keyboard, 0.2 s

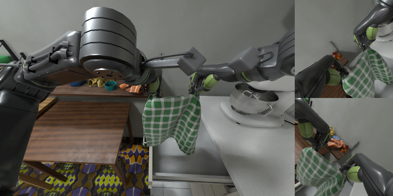R 163 199 277, -15 98 16, -32 -20 92, 0, tips 11 53 121, 23 56 127, 4 66 124, -12 53 120, -27 56 109. L 27 198 263, 15 98 15, -31 19 -93, 0, tips 10 -55 118, 22 -49 125, 5 -69 124, -13 -55 122, -28 -56 109. Base. Head 0 38. Camera 1439, 0 62 79, 100 0 0

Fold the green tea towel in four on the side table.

L> d1 f1 w1 B -11 -24 -4.5
